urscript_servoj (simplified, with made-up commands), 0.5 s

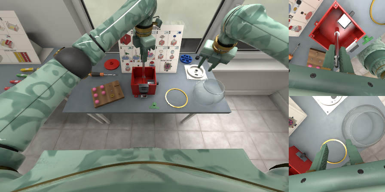R joints 86 55 -71 108 113 -120 -61, 520 -304 220, 18 -10 -98, -50 -87 0, 40. L joints 85 -2 -58 62 116 -143 -130, 568 0 233, 0 0 -100, -87 -49 0, 12. Torso joints 281. Base. Head 0 60. Camera 158 0 559, 50 0 -86, -1 -100 0
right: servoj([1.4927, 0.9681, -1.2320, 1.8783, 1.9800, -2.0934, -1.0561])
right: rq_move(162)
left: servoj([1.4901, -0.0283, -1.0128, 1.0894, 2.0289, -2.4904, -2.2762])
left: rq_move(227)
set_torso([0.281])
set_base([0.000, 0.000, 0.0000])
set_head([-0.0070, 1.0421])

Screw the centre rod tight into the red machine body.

left: servoj([1.4487, -0.0589, -0.9206, 1.0944, 2.0185, -2.6025, -2.7833])
left: rq_move(200)
set_base([0.000, 0.000, -0.0001])
